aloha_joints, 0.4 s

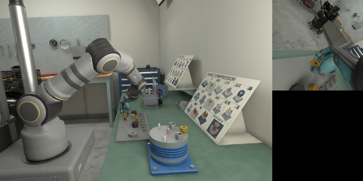R joints 6 51 61 99 -7 49 -83, 315 341 64, 0 0 -100, -63 78 0, 21, tips 13 22 104, 20 55 105, 5 55 105. Torso joints 486. Base. Camera 360 -504 368, 2 98 -20, 100 -3 -4
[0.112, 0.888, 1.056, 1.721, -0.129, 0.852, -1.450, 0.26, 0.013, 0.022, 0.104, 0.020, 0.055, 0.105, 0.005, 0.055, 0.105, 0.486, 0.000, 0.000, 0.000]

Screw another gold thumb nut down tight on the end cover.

[0.357, 0.743, 1.199, 1.679, -0.041, 1.115, -1.515, 0.07, 0.014, 0.036, 0.100, 0.019, 0.047, 0.103, 0.005, 0.047, 0.102, 0.486, 0.000, 0.000, 0.000]
